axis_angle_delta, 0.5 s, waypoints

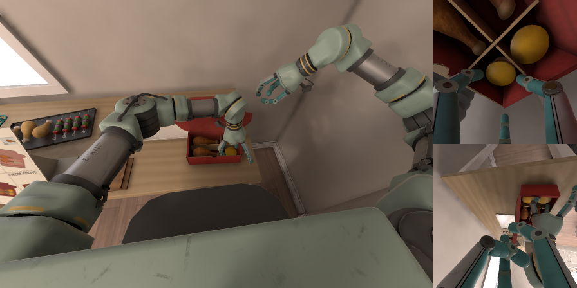R 540 -248 259, 28 50 -82, -79 61 10, 24, tips 0 28 102, 13 8 147, -14 7 146. L 427 -139 60, -15 -9 -98, 93 -36 -11, 93, tips 0 32 148, 44 -25 146, -70 -41 146. Base. Head -8 56. Camera 98 -12 628, 55 -7 -83, -13 -99 0

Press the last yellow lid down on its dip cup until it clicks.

right position: 0.0 0.0 0.0; gripper: 2.3; thumb: 0.0 0.0 -0.1; index: 0.0 0.0 0.0; middle: 0.1 0.0 0.1
left position: 0.0 0.0 0.7; rotation: 0.28 -0.01 -0.96 0.1; gripper: 9.2; thumb: 0.0 0.1 -0.2; index: 0.1 -0.1 0.0; middle: 0.0 0.0 0.0
base: 0.0 0.0 0.0
head: 0.1 -0.1
